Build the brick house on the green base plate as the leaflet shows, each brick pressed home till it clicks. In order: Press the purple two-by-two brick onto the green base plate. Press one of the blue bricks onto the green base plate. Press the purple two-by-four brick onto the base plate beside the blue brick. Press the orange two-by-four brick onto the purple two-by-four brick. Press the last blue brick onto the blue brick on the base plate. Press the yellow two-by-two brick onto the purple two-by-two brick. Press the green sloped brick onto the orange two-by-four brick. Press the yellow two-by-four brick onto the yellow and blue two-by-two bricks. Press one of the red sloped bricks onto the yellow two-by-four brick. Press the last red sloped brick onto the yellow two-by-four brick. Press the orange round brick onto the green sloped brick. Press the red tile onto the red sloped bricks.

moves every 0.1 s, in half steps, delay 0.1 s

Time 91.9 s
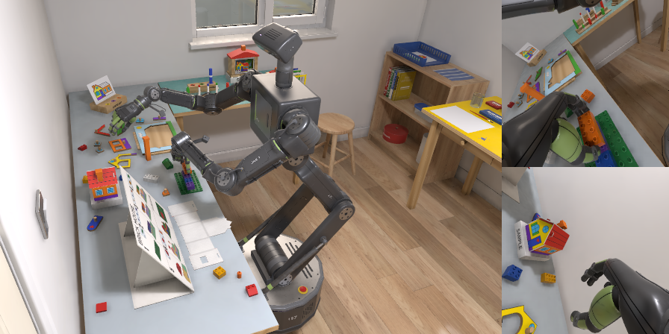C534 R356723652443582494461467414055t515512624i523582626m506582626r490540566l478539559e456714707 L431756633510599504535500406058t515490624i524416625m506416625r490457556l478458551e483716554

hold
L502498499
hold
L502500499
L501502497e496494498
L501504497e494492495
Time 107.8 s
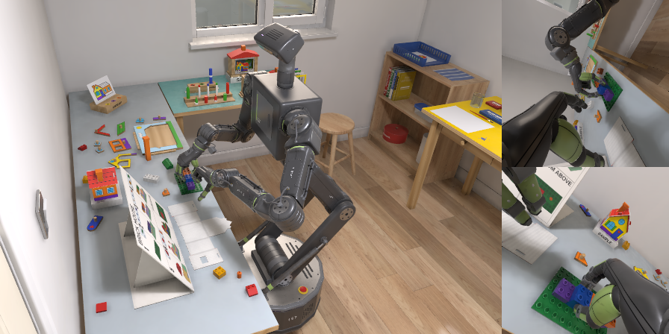C534 R435761621499600498408499461025t515524624i523564625m507564625r490543556l478542551e493741693 L450743577443582508526527407086t515504624i523403626m507402625r490460566l478461560e528699493

R501508502t499500500i500500501m499500500 L497502485507490500500
R501504502t500498500i500502500m499502500 L495502472512480499500t500489500i500510500m500511500
R501496502t500497500i500504500m500504500 L496502459513472498500t500495500i500502500m500503500
R501480502t500492499i500510499m500512500r500499502l500499501 L498502448513468498500t501484499i500508500m499508499r500499498l501499498
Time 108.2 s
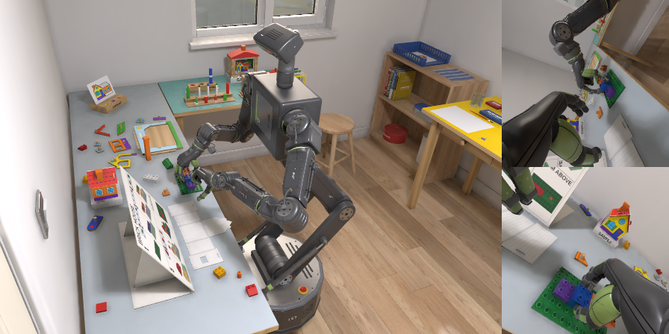C534 R435761621500600499408500460030t515521624i523567625m506566625r490543556l478542551e493741693 L449744573443582507536533413061t515491624i523415625m507415625r490460566l478461560e535702493

R501462504498500504500t500488500i500515500m500516500r500500504l501497503 L499504440512464499500t500495500i500503500m500503500r500499500l501500500
R497450514494500512500t500492500i501511500m500511500r500499504l501498505 L498504438508464502500t500503500i501500500m500500501r500500501
R492446527490502521500t500497500 L498504438507464503500i500498500l500500501
R487458541488502528500t500501500r500497504l500500502 L501506438507464503500m500498500
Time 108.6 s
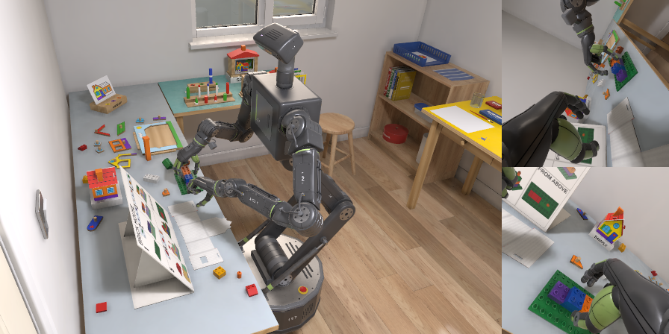C534 R434754623496600497408495460054t515511624i523580625m506581625r490542560l479539554e492741694 L449745561443582500554538425051t515485624i524418625m506418625r490459565l479461559e545705494

R485476549487502531500r500498505l500500502e548468579 L504506439509464503500
R481486557490502534500e560460583 L505504438511464502500
R479488561492502535500l500500502 L507504439509464503500
R478488564497502534500r500500501 L508506441509464503500
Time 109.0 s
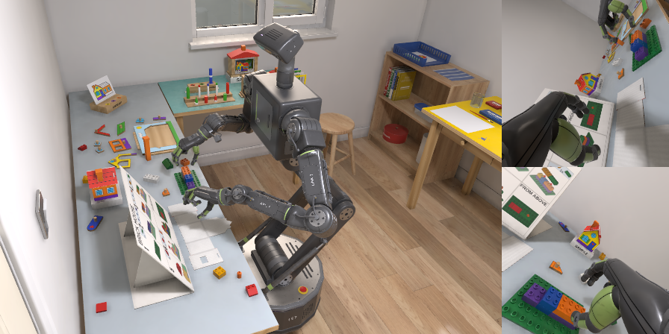C534 R430748632474596488411472463054t515512624i524581625m506581625r490540565l478539557e501735709 L450746547443581491571544445057t515489624i523417625m506417625r490460566l479461560e557710497

R477488565501504533500l501500502 L512506440511464505500
R476490563504506534500 L515506441511466505500
R475492559507506534500 L518506441511464505500
R478494552505504535500 L519506443511464505500
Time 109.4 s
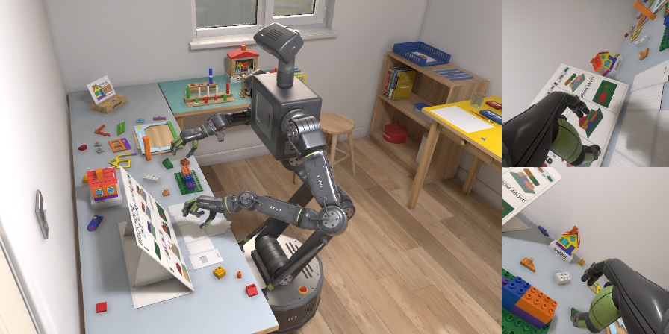C534 R424745648448585490421448466054t515512624i524581625m506581625r490540566l479539559e519726718 L453748532444581482582550472057t515489624i523417625m506416625r490460566l479461560e570716506

R482496544501504533500 L522506444511464502500e539522539
R490496531500504524500 L524506444512466499500e532516532
R494498519500502517500 L524506447513466498500e527512528
L525506451514468493500
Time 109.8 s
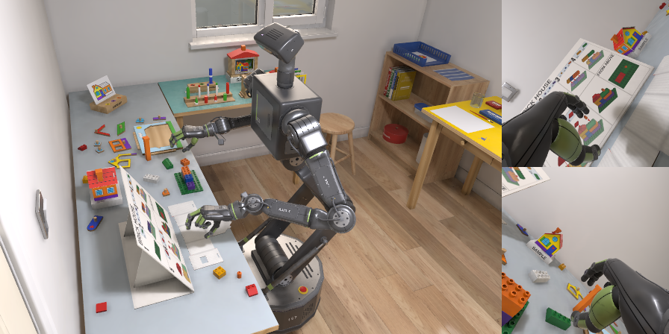C534 R420743656433574493432435467054t515512624i524581625m506581625r490540566l479539559e529727714 L458749521448582476585553495057t515489624i523417625m506416625r490460566l479461560e576719511

L522504455516470484500
R497500499 L520504459518472480500
R498500501500500500500 L521502461521474481500
L523502462519474482500
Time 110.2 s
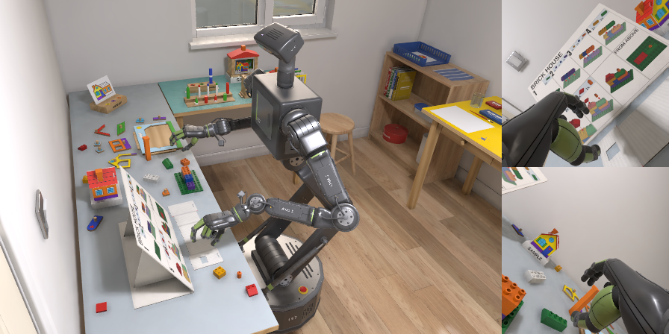C534 R420743657430571493435432467054t515512624i524581625m506581625r490540566l479539559e532727712 L464750510463590476588542524057t515489624i523417625m506416625r490460566l479461560e578717510

L523502460518474480500
L524504461518474480500
R497500499 L526504460519472482500
L524510461519472482500
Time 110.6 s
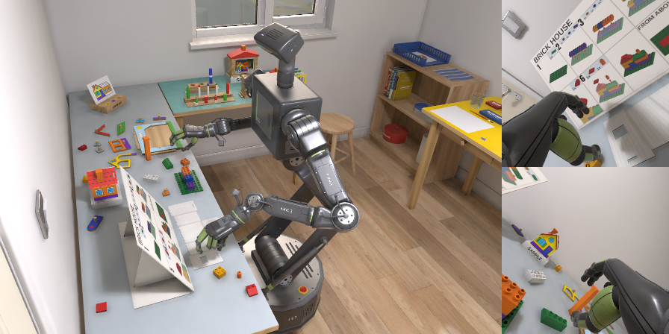C534 R420743657430571493435432467054t515512624i524581625m506581625r490540566l479539559e532727712 L470751502480597484585525546057t515489624i523417625m506416625r490460566l479461560e576714506

L522516465519472482500e484490484
L518526470519474482500e482498488
L513532474517478483500
L509530484512484486500
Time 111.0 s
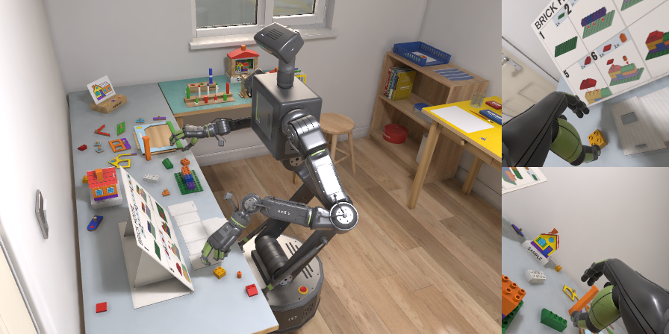C534 R420743657430571493435432467054t515512624i524581625m506581625r490540566l479539559e532728712 L475755496493600494577509563057t515489624i523417625m506416625r490460566l479461560e573713504

L504520492507492493500
L501510497
hold
hold
